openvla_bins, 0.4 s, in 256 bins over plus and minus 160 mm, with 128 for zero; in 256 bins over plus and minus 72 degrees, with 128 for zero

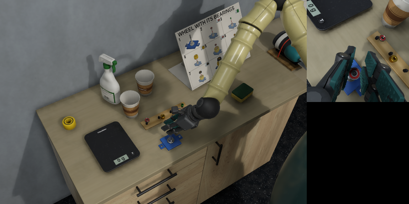R 67 104 1447, -58 37 73, 34 -70 62, 21. Base. Camera 1252, 0 -67 -75

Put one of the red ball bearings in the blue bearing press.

128 133 132 128 128 128 34 128 128 128
